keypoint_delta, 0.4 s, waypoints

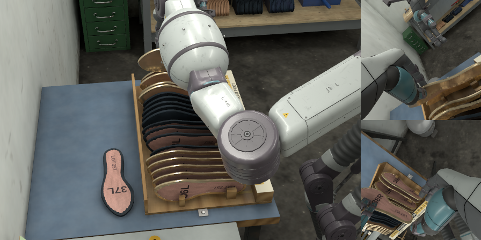R 67 801 1396, 12 26 -96, -13 96 25, 69, tips 21 13 153, 29 103 155, 5 103 155. L -38 808 1243, -14 99 2, 13 4 -99, 3, tips 22 -45 153, 30 -68 155, 7 -69 154. Base. Camera 993, 0 66 75, 100 -1 0

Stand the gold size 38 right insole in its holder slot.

R500500500497519505502481496t500511500i500490500m500488500 L526511506468493496468493487t501485495i499510496m500505498 B500500500
